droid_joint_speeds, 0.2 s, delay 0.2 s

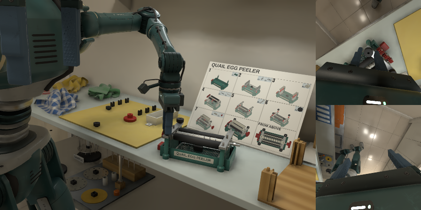R joints 12 116 13 117 -55 99 -150, 303 -373 1243, 0 0 -100, 0 -100 0, 110. L joints 99 51 -118 120 85 -69 -95, 379 209 955, 0 0 -100, -30 96 0, 35. Torso joints 475. Base. Camera 481 -707 1304, -14 95 -28, 99 16 4

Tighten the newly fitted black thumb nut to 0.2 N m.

[0.00, 0.00, 0.00, -0.01, 0.00, 0.00, 0.00, 0.00, -0.07, 0.01, 0.09, -0.02, 0.02, -0.07, 1.98, 0.68, -0.003, 0.000, 0.000, 0.00]
